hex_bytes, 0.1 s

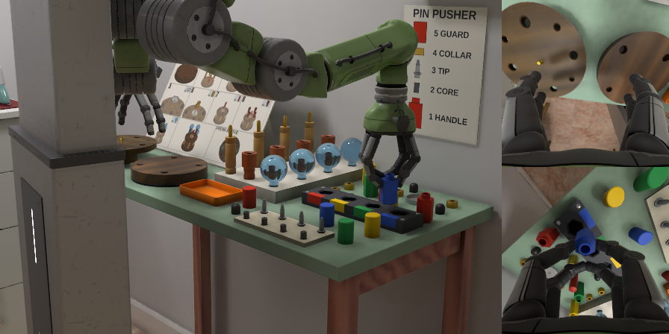R 259 363 1306, 0 100 0, -99 0 -14, 21, tips 18 -18 145, 18 19 145, -18 5 141, -18 -5 141. L -283 338 1710, 0 100 0, 77 0 -64, 126, tips 18 74 147, 18 -74 147, -18 -74 147, -18 74 147. Base. Camera 448, 0 25 97, 100 0 0

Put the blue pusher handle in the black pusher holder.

8217CD8358008047D5F30800800800800800800800800800800800800800800800800800800000800800800800800800800800800800800800800800800
